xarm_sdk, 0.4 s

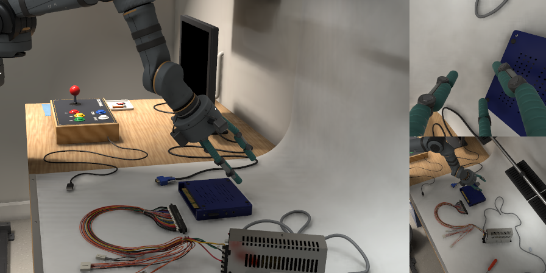R 768 -31 81, 61 20 -76, -10 -94 -32, 69. Base. Camera 653 -1263 563, 2 95 -31, 100 -1 4
arm.set_servo_cartesian([768.3, -31.0, 80.9, -157.0, -34.0, -19.3])
arm.set_gripper_position(455)
base.move(0.0, 0.0, 0.0)

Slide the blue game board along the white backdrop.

arm.set_servo_cartesian([666.4, -2.8, 82.4, -157.9, -33.1, -15.6])
arm.set_gripper_position(336)
base.move(0.0, 0.1, 0.0)
